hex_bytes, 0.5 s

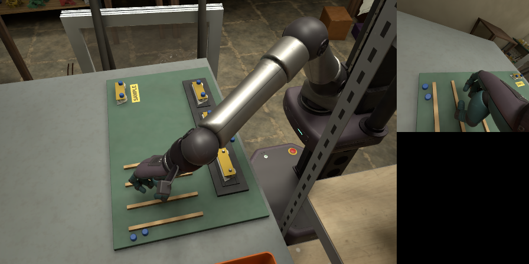R -116 674 382, -7 99 -15, -91 0 41, 13, tips 17 27 106, 17 66 108, 7 44 74, -10 40 66, -22 39 60. Base. Camera 737, 1 75 66, 100 -1 0

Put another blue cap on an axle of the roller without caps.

AF97D5A568388506D9DE5800800800800800800800800800800800800800800800800800800
